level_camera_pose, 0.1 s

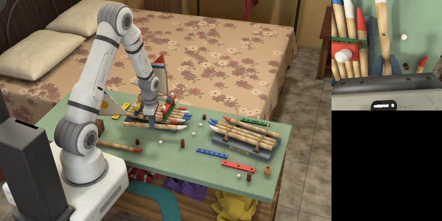R -120 1089 1377, 0 100 1, -18 1 -98, 19. Camera 1154, -3 59 80, 100 6 0
R470772594500600501482501402019

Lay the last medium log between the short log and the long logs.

R482767591499600500514500401000
